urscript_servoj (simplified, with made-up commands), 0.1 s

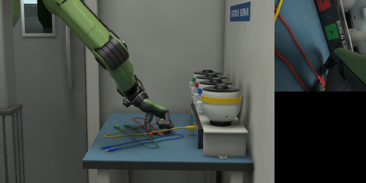R joints -22 44 86 -87 74, 181 -563 0, -54 -13 -83, 23 -97 0, 11, tips 17 28 107, 17 66 108, 7 43 74, -10 40 66. Torso joints 806. Base. Camera -1367 -543 406, 99 4 -16, 4 -100 -1
servoj([-0.3879, 0.7611, 1.4981, -1.5217, 1.2837])
rq_move(225)
set_thumb([0.017, 0.028, 0.107])
set_index([0.017, 0.066, 0.108])
set_middle([0.007, 0.043, 0.074])
set_ring([-0.010, 0.040, 0.066])
set_torso([0.806])
set_base([0.000, 0.000, 0.0000])

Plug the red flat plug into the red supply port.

servoj([-0.3936, 0.7593, 1.4918, -1.5084, 1.2903])
rq_move(224)
set_thumb([0.017, 0.028, 0.106])
set_middle([0.006, 0.044, 0.074])
set_base([0.000, 0.000, 0.0003])
